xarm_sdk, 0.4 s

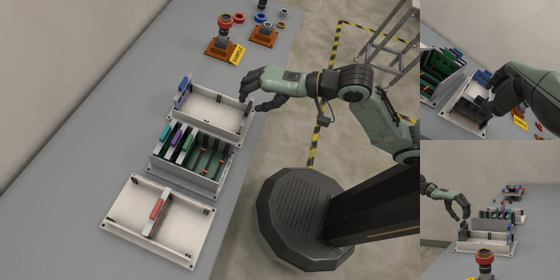R 517 110 140, 39 3 -92, 92 8 39, 34, tips 19 29 149, 28 83 150, 6 82 150, -16 83 145. Camera 470 584 698, 15 -47 -87, -89 -46 9
arm.set_servo_cartesian([517.2, 109.7, 140.1, 157.2, -0.1, 94.9])
arm.set_gripper_position(254)
arm.move_thumb(19.3, 29.2, 148.7)
arm.move_index(27.5, 83.1, 150.2)
arm.move_middle(5.5, 82.3, 150.3)
arm.move_ring(-16.2, 83.3, 145.3)

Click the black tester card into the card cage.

arm.set_servo_cartesian([516.7, 109.2, 131.8, 157.2, 0.0, 94.8])
arm.set_gripper_position(218)
arm.move_thumb(19.3, 33.2, 148.7)
arm.move_index(27.5, 79.1, 150.2)
arm.move_middle(5.5, 78.4, 150.3)
arm.move_ring(-16.2, 80.3, 145.3)
